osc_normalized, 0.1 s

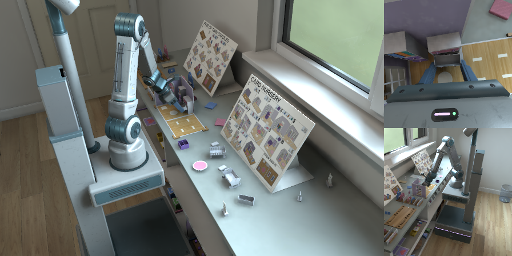R 384 252 756, 53 -5 -84, -8 -100 1, 55. Base. Camera -110 -1229 1710, 29 77 -57, 92 -38 -5

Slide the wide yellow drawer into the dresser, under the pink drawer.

[0.001, 0.007, -0.004, 0.000, 0.000, 0.007, 0.06, 0.000, 0.000, 0.000]
